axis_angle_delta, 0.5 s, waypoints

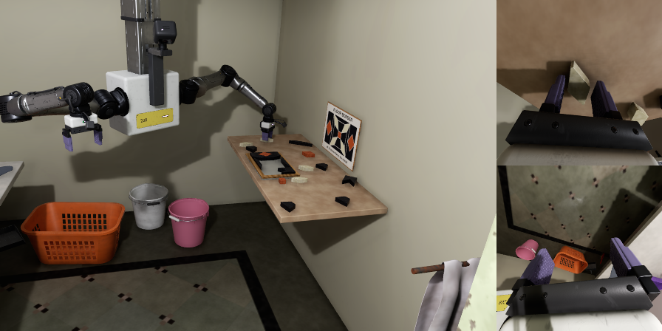R 378 -492 1131, 0 0 -100, 0 -100 0, 94. L 189 734 848, 0 0 -100, 29 -96 0, 46. Base. Camera 1683 -1077 1636, -62 68 -39, 72 69 6

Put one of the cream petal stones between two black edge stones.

right position: 0.0 0.0 0.0
left position: 0.0 0.0 -0.1; rotation: 0.04 0.03 1.00 0.1; gripper: 2.5
base: 0.1 0.1 0.0
